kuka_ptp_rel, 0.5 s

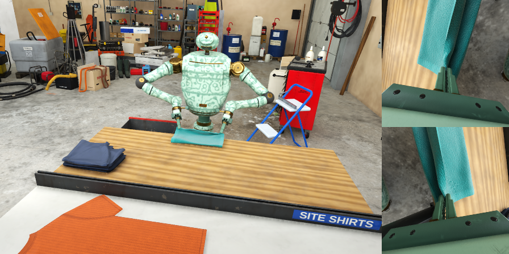R joints 70 49 -115 130 23 -72 36, 385 -140 872, 59 27 -76, 79 0 61, 4. L joints 33 56 -72 130 27 -71 8, 387 168 872, 60 -25 -76, -79 -1 -62, 3. Torso joints 374. Base. Camera 2214 216 1697, -91 -13 -40, -16 99 3

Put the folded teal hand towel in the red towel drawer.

R: PTP_REL {A1 1.41, A2 -0.33, A3 -1.59, A4 0.36, A5 0.06, A6 -0.14, A7 1.22}
R: GRIP(30.2)
L: PTP_REL {A1 -0.35, A2 0.19, A3 0.07, A4 0.55, A5 -0.63, A6 -0.28, A7 0.35}
L: GRIP(30.1)
